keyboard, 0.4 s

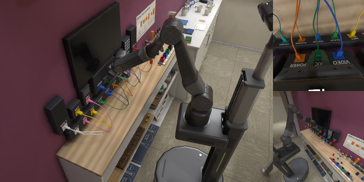R -174 928 1129, -40 90 19, -42 1 -91, 19. Base. Camera 1113, 0 67 74, 100 0 0

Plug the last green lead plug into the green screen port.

> a15 r1 w7 x19
